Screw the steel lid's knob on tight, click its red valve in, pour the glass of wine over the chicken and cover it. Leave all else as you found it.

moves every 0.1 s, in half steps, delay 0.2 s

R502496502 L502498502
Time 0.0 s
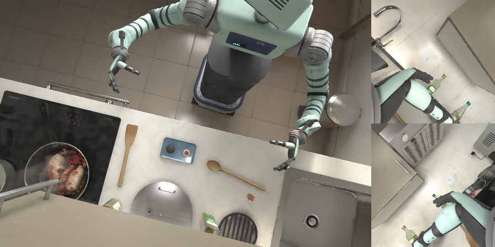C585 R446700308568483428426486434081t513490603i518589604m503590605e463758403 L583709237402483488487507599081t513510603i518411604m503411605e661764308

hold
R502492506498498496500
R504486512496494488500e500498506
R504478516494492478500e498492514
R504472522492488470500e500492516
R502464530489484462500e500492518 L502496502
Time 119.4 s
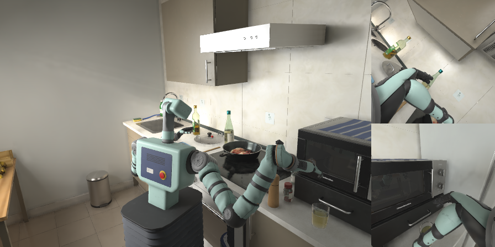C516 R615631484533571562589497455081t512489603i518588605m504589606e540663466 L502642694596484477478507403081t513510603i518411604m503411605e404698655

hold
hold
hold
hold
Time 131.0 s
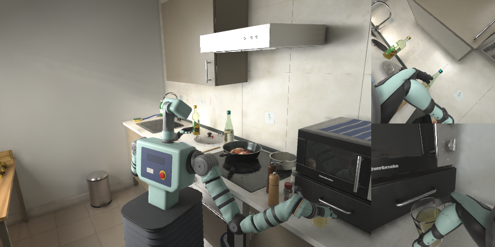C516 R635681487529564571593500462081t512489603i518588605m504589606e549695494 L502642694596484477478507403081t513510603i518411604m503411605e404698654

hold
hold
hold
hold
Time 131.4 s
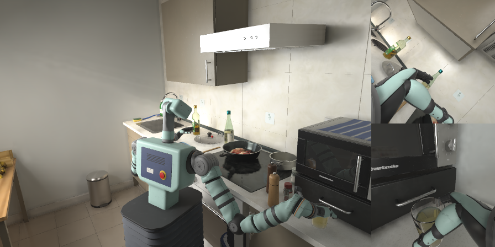C516 R635681487529564571593500462081t512489603i518588605m504589606e549695494 L502642694596484477478507403081t513510603i518411604m503411605e404698654

hold
hold
Rt500509502i500495501m500496500
Rt500510502m500495500
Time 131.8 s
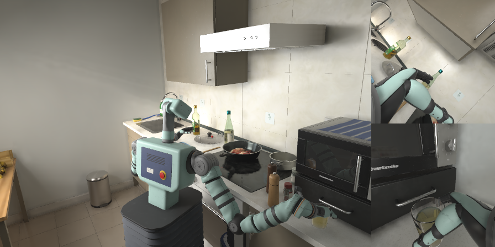C516 R635681487529564571593500462081t512489603i518588605m504589606e549695494 L502642694596484477478507403081t513510603i518411604m503411605e404698654

hold
Rt500505500i500504499m500496500
Rm500496500
Rt500498500m500496500
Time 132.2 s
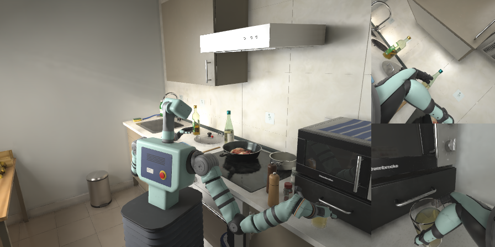C516 R635681487529564571593500462072t513498605i518581607m504585605e549695494 L502642694596484477478507403081t513510603i518411604m503411605e404698654

Rt500497500m500495500
Rm500495500
Rm500495500
Rm500495500
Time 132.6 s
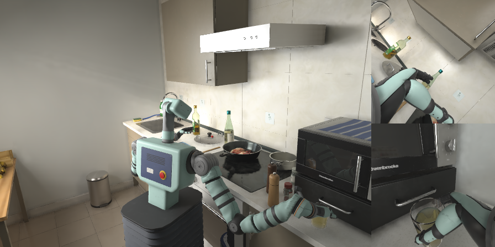C516 R635681487529564571593500462073t512497605i518587605m504579605e549695494 L502642694596484477478507403081t513510603i518411604m503411605e404698654

Rm500495500
Rm500495500
Rm500495500
Rt500507501i500496501m500498499
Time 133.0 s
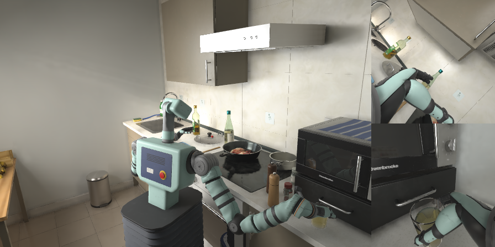C516 R635681487529564571593500462071t512497605i518587605m504574605e549695494 L502642694596484477478507403081t513510603i518411604m503411605e404698654

Rt501519501i499489502m500495499
Rt501529500i499483503m500492499
Ri499485502m500490498
Rt501524498i500488501m500485497
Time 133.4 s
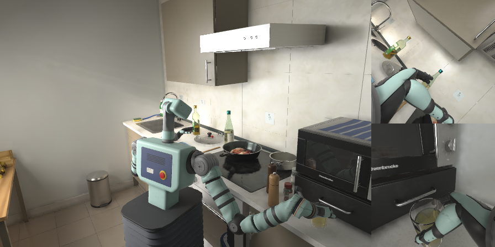C516 R635681487529564571593500462061t513502605i518579607m504573605e549695494 L502642694596484477478507403081t513510603i518411604m503411605e404698654

hold
Ri500490501m500486498
hold
hold
